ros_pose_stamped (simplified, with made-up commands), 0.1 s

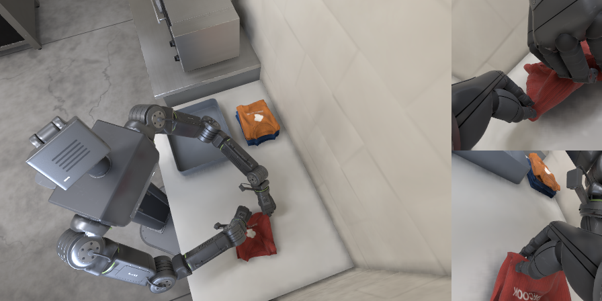R 442 71 56, 1 0 -100, 4 100 0, 3, tips 12 26 105, 17 42 106, 2 42 105, -11 40 103, -23 40 92. L 541 121 55, 13 -13 -98, -62 77 -19, 0, tips 11 -32 105, 16 -44 106, 2 -44 106, -11 -38 102, -23 -40 91. Base. Camera 492 -98 1208, -17 36 -92, 95 32 -5
right_pose: {position: {x: 0.4424, y: 0.0714, z: 0.0560}, orientation: {x: 0.020, y: 1.000, z: -0.001, w: 0.004}}
right_gripper: {position: 0.0033}
right_thumb: {thumb_x: 0.0117, thumb_y: 0.0263, thumb_z: 0.1050}
right_index: {index_x: 0.0171, index_y: 0.0425, index_z: 0.1056}
right_middle: {middle_x: 0.0019, middle_y: 0.0420, middle_z: 0.1054}
right_ring: {ring_x: -0.0112, ring_y: 0.0400, ring_z: 0.1029}
right_little: {little_x: -0.0227, little_y: 0.0402, little_z: 0.0919}
left_pose: {position: {x: 0.5406, y: 0.1212, z: 0.0553}, orientation: {x: -0.332, y: 0.939, z: -0.086, w: 0.040}}
left_gripper: {position: 0.0000}
left_thumb: {thumb_x: 0.0113, thumb_y: -0.0324, thumb_z: 0.1055}
left_index: {index_x: 0.0163, index_y: -0.0442, index_z: 0.1060}
left_middle: {middle_x: 0.0018, middle_y: -0.0444, middle_z: 0.1057}
left_ring: {ring_x: -0.0107, ring_y: -0.0384, ring_z: 0.1024}
left_little: {little_x: -0.0231, little_y: -0.0402, little_z: 0.0913}
base: {forward: 0.0000, left: 0.0000, turn_left: 0.000}

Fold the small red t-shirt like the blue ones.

right_pose: {position: {x: 0.4435, y: 0.0912, z: 0.0792}, orientation: {x: 0.029, y: 1.000, z: 0.007, w: 0.009}}
right_gripper: {position: 0.0000}
right_thumb: {thumb_x: 0.0153, thumb_y: 0.0536, thumb_z: 0.0940}
right_index: {index_x: 0.0160, index_y: 0.0289, index_z: 0.0994}
right_middle: {middle_x: 0.0037, middle_y: 0.0345, middle_z: 0.1015}
right_ring: {ring_x: -0.0101, ring_y: 0.0385, ring_z: 0.1019}
right_little: {little_x: -0.0235, little_y: 0.0406, little_z: 0.0918}
left_pose: {position: {x: 0.5429, y: 0.1392, z: 0.0784}, orientation: {x: -0.326, y: 0.941, z: -0.079, w: 0.050}}
left_thumb: {thumb_x: 0.0154, thumb_y: -0.0597, thumb_z: 0.0929}
left_index: {index_x: 0.0164, index_y: -0.0297, index_z: 0.1000}
left_middle: {middle_x: 0.0034, middle_y: -0.0364, middle_z: 0.1016}
left_ring: {ring_x: -0.0107, ring_y: -0.0383, ring_z: 0.1024}
base: {forward: 0.0002, left: -0.0001, turn_left: 0.000}
